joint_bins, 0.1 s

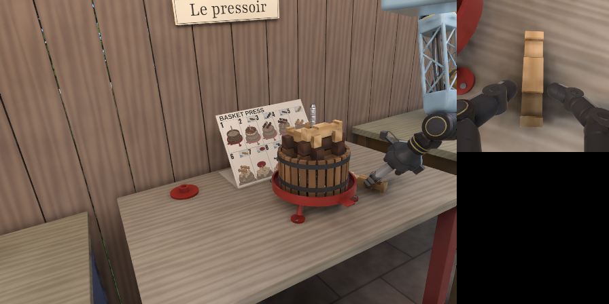R joints 79 89 -7 112 -51 -57 72, 247 -429 41, 61 -18 -77, -28 -96 -1, 39, tips 0 -33 175, 30 124 157, 0 29 178, -30 122 160. Torso joints 808. Camera 120 602 525, 55 -76 -34, -83 -55 -9

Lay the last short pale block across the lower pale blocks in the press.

128 128 128 128 128 128 128 40 128 127 128 128 128 128 128 128 128 128 128 128 128
